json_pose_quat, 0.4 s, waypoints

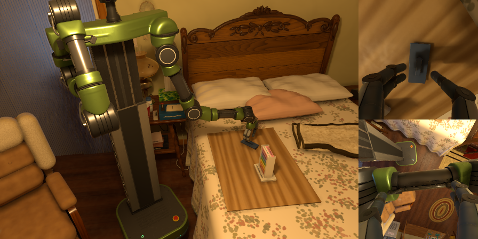R 259 -219 1534, 0 0 -100, 100 0 0, 126, tips 0 -75 146, 12 74 147, -12 74 147. L 239 711 816, -1 0 -100, -23 97 0, 49, tips 0 34 146, 12 -32 147, -12 -32 147. Base. Camera 1205 -311 1881, -74 38 -55, 49 87 -7
{"right": {"position": [0.259, -0.219, 1.534], "rotation": [0.000, -0.707, -0.707, 0.001], "gripper": 0.126, "thumb": [0.000, -0.075, 0.146], "index": [0.012, 0.074, 0.147], "middle": [-0.012, 0.074, 0.147]}, "left": {"position": [0.239, 0.711, 0.816], "rotation": [0.003, 0.118, -0.993, 0.002], "gripper": 0.049, "thumb": [0.000, 0.034, 0.146], "index": [0.012, -0.032, 0.147], "middle": [-0.012, -0.032, 0.147]}, "base": [0.000, 0.000, 0.000]}

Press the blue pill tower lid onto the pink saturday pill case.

{"right": {"position": [0.259, -0.220, 1.535]}, "left": {"position": [0.240, 0.711, 0.789], "rotation": [-0.002, 0.118, -0.993, 0.003], "gripper": 0.029, "thumb": [0.000, 0.024, 0.146], "index": [0.012, -0.023, 0.147], "middle": [-0.012, -0.023, 0.147]}}
